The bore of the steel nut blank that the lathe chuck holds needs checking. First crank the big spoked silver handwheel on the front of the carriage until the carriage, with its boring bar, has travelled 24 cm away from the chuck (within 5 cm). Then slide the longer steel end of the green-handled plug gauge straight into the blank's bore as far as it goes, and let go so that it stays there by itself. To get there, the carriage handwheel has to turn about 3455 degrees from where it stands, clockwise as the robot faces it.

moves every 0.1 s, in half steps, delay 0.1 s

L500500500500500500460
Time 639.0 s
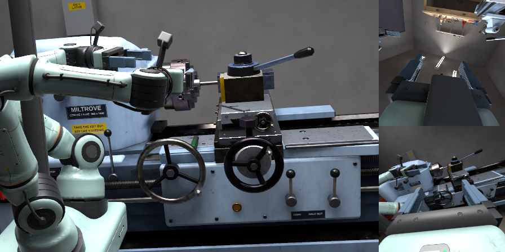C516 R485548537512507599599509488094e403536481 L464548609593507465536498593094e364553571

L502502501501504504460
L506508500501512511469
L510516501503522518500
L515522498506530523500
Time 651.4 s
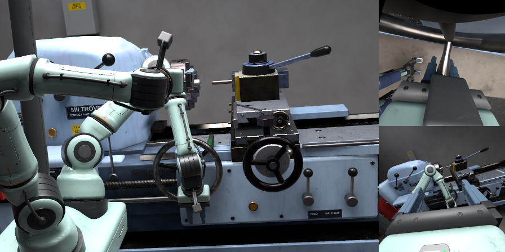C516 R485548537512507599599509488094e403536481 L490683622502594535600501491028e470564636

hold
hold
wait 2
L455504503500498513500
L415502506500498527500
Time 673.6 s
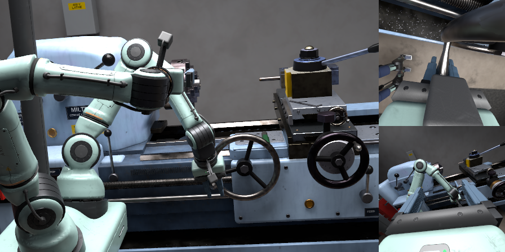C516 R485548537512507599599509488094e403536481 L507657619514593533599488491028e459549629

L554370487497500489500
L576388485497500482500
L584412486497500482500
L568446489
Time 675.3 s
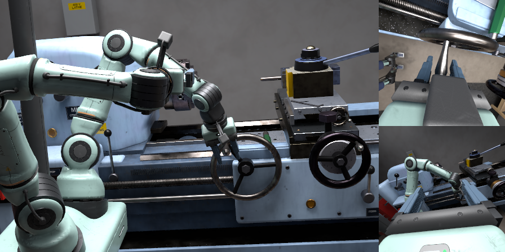C516 R485548537512507599599509488094e403536481 L520631617523592533597479491046e447541627

L502482492499500498500
L502458486
L507426485494502498500
L511402493488504498500
L526392510476506497500
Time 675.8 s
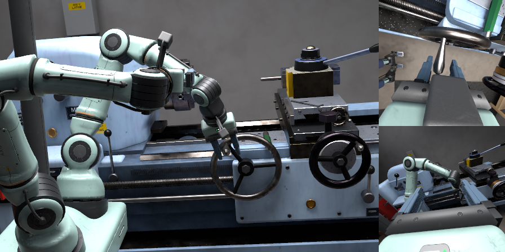C516 R485548537512507599599509488094e403536481 L520625615524592532597478491046e445540626

L543390532466508494500
L556416557462510495500
L566442579462510495500
L572472595462510493500
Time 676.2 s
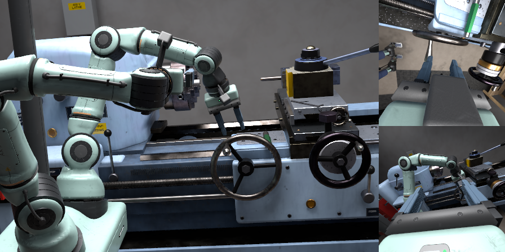C516 R485548537512507599599509488094e403536481 L526608619526595514596475491046e439538628

L572500601464510493500
L570526599466510494500
L566544593468510495500
L558556578470508495500
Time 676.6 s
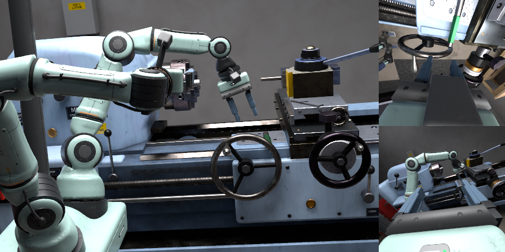C516 R485548537512507599599509488094e403536481 L538606636529595491595470492046e447544634

L548562561475506494500
L538562541482504497500
L528556525490504497500
L517538512
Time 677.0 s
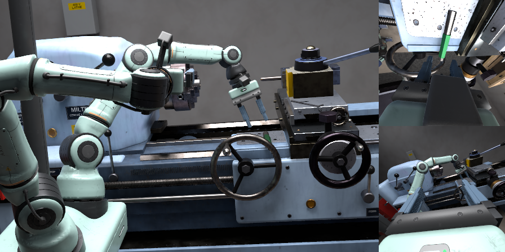C516 R485548537512507599599509488094e403536481 L547616647531592475594466493046e457556642

L509520505
hold
hold
hold
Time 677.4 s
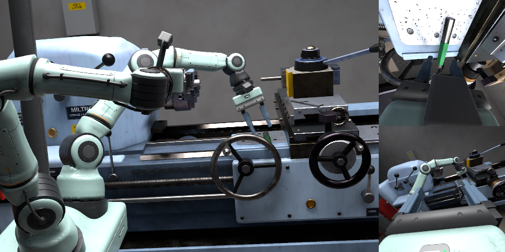C516 R485548537512507599599509488094e403536481 L550621649531591473594466493046e460559644

hold
L506516495498500499487
L512532489498500501500e512518510
L516542488
L516540488
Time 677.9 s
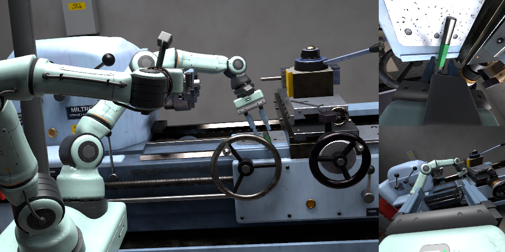C516 R484548537512507599599509488094e403536481 L551624648531591472594466493033e460560644

L513532491
L509526490
hold
hold
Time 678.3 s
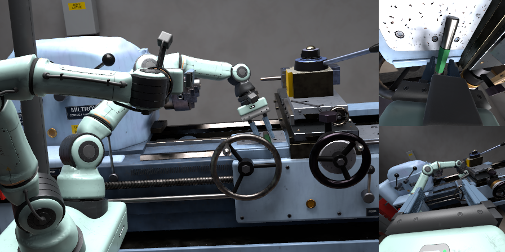C516 R485548537512507599599509488094e403536481 L553630646531591472594466493033e463563645

L500502500
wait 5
L498502499
hold
hold
hold
L500502500500500500468
hold
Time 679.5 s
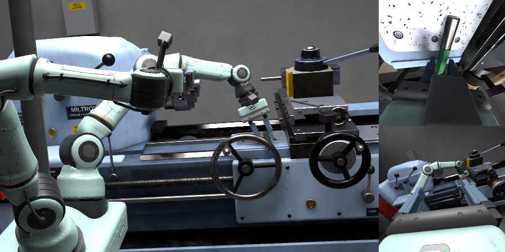C516 R485548537512507599599509488094e403536481 L553630646531591472594466493032e463563645

hold
hold
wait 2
L498492501
L497472503500498500500
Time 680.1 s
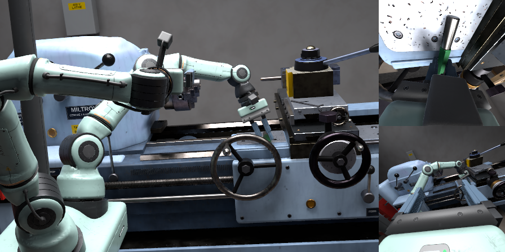C516 R485548537512507599599509488094e403536481 L553630646531591472594466493021e463563645

L497452510502490499500
L497436516508478494500
L492434525512466493500
L490434534515460492500
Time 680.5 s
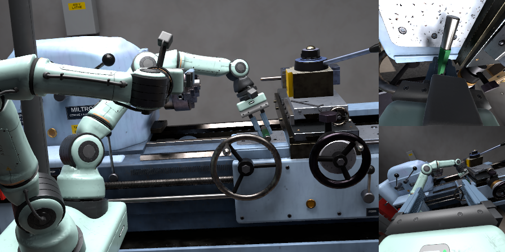C516 R485548537512507599599509488094e403536481 L553624648533591475594465498021e461560644

L486434546515458492500
L485436558515458492500
L482440568515458492500
L478444579515458492500
